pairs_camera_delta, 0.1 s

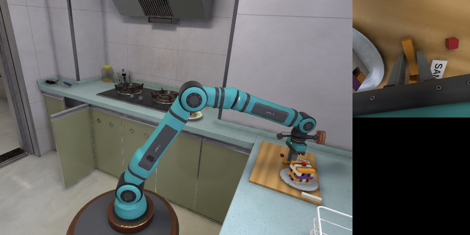R 592 228 1126, -6 92 39, 5 -39 92, 22. Base. Camera 1030, 6 -92 -39

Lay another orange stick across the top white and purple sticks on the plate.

position x=-1 y=+0 z=+0 rotation rx=+0.0 ry=+0.0 rz=+0.1 grip=-3 | base forward=+0 left=+0 turn_left=+0.0
